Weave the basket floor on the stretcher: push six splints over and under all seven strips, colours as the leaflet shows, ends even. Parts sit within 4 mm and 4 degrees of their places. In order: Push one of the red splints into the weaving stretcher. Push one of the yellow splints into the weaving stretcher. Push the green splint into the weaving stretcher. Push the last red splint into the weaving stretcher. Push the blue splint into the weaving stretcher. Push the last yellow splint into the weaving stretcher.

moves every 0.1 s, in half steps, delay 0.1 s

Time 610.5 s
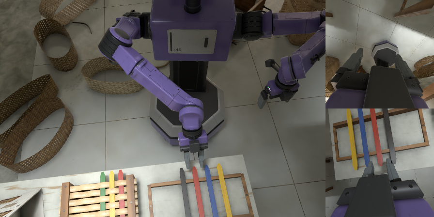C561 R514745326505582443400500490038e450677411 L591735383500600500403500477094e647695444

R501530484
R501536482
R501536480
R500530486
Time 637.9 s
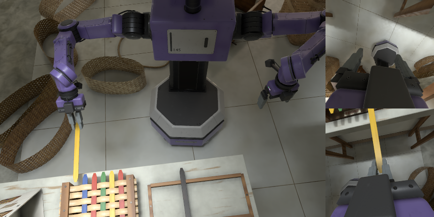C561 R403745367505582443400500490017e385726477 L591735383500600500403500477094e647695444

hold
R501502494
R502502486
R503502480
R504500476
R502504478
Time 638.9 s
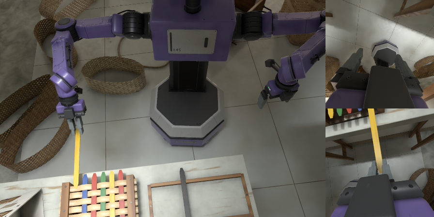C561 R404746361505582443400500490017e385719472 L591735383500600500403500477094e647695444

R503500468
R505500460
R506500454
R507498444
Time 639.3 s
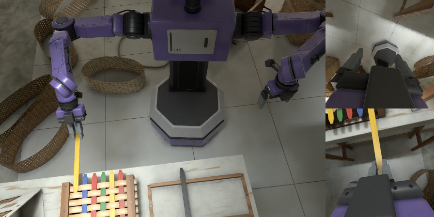C561 R404746355505582443400500490017e385712467 L591735383500600500403500477094e647695444

R507496436
R507496424
R508498416
R509498408
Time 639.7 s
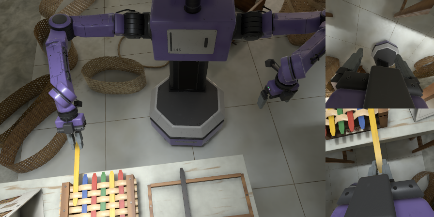C561 R405746344505582444400500490017e388700455 L591735383500600500403500477094e647695444

R509498406498502500500
R509498408
R508498412
R509498422498500500500
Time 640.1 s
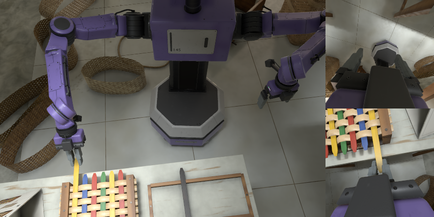C561 R407746328505582444400500491017e396693440 L591735383500600500403500477094e647695444

R507500434
R504498450
R502498464
R502498476
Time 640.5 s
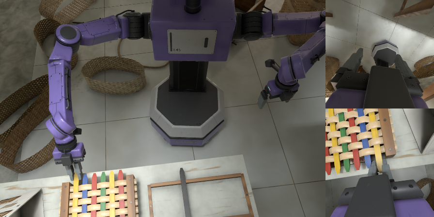C561 R408746317505582443400500491017e402692431 L591735383500600500403500477094e647695444

R502500486
R501500492
hold
hold
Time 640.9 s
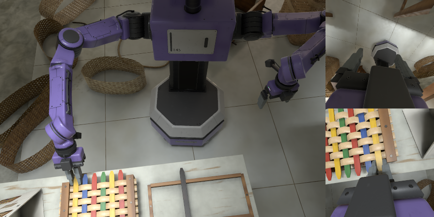C561 R408746314505582443400500491017e403693429 L591735383500600500403500477094e647695444

hold
R500500500500500500510
R500500502500500500503
R496498501
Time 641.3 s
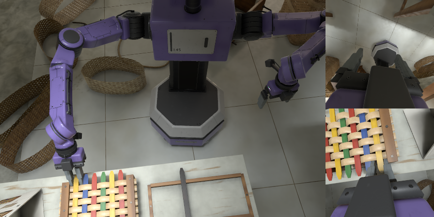C561 R409746314505582443400500491023e403693429 L591735383500600500403500477094e647695444

R496488499
R500474500
R499448504
R499428516
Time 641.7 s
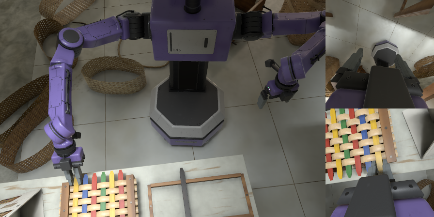C561 R408742314505582443400500491020e404691429 L591735383500600500403500477094e647695444

R495418540e481478541
R493420566500500500540
R490424587500500500540
R490428596500500500540
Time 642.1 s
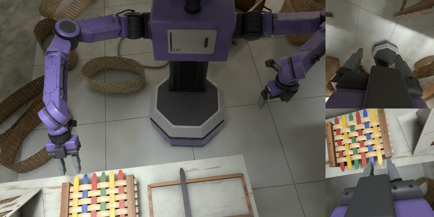C561 R407728323505582443400500491060e399687439 L591735383500600500403500477094e647695444

R493436594502500500534
R494444584
R495458564
R497472544
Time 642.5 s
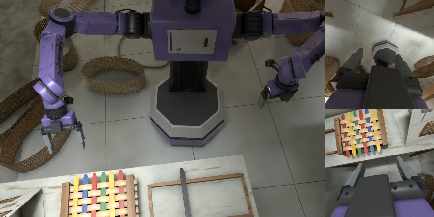C561 R406718338505582442400499491094e393688452 L591735383500600500403500477094e647695444

R498486524
hold
hold
hold
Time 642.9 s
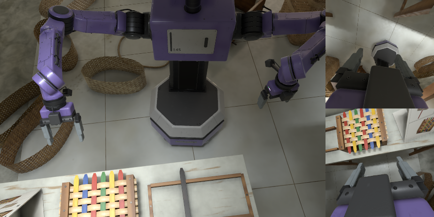C561 R406716341505582443400500491094e392688454 L591735383500600500403500477094e647695444

hold
hold
hold
hold
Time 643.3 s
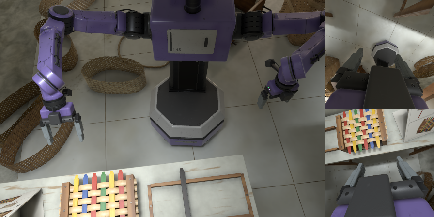C561 R406716341505582443400500491094e392688454 L591735383500600500403500477094e647695444

hold
hold
hold
hold
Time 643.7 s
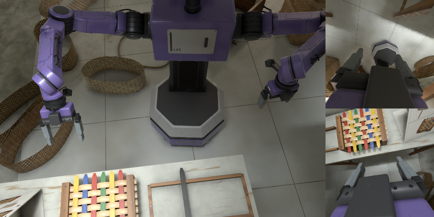C561 R406716341505582443400500491094e392688454 L591735383500600500403500477094e647695444

done
